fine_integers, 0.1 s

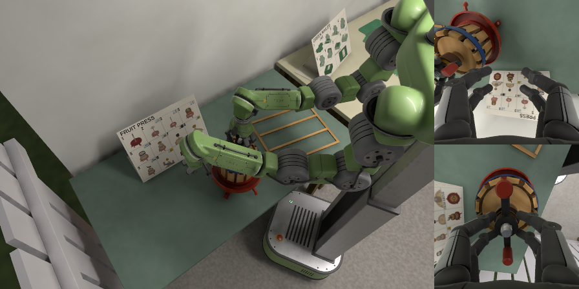R 464 100 240, 0 0 -100, -95 30 0, 32, tips 19 -24 147, 18 24 147, -18 24 147, -18 -24 146. L 559 267 270, 12 -30 -94, 63 76 -16, 51, tips 18 33 146, 18 -33 146, -18 -34 146, -18 33 146. Base. Camera 279 755 1220, 22 -51 -83, -92 -40 0
46392,9993,23998,-18527,25371,-14,3240,1869,-2397,14672,1842,2442,14691,-1842,2412,14688,-1842,-2391,14607,55894,26651,27049,9509,27386,-3687,5054,1823,3324,14641,1842,-3331,14608,-1842,-3385,14643,-1842,3349,14640,0,0,0

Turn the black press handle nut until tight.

46425,9985,23920,-18526,25376,-13,2980,1869,-2149,14675,1842,2137,14694,-1842,2107,14690,-1842,-2199,14656,55908,26662,27038,9511,27384,-3674,5112,1819,3321,14645,1842,-3359,14612,-1842,-3447,14646,-1842,3453,14642,1,-13,-2
